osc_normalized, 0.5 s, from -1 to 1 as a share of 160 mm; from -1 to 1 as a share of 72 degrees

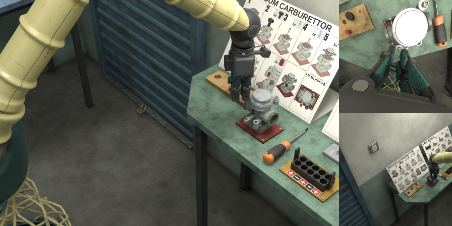R 807 -225 137, 0 0 -100, -36 -93 0, 14. Camera 175 -1190 1051, 29 70 -65, 90 -42 -5

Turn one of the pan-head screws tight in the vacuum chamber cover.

[-0.004, -0.016, 0.000, 0.003, -0.001, 0.085, 1.00]
